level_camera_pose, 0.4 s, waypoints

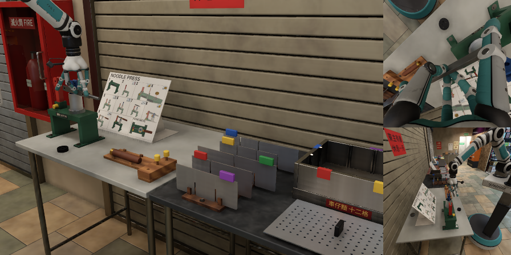R -491 356 1606, 0 100 0, 61 0 79, 4, tips 0 -10 146, 100 -33 140, 6 8 146, -6 8 146, -100 -32 140. Base. Camera 615, -1 31 95, 100 2 0
R377589652500600500561500579004t500500500i500500500m500500500r500500500l500500500 B500500500

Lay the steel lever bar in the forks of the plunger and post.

R359571682500600500562500578008t500523484i499500501m488483486r512481485
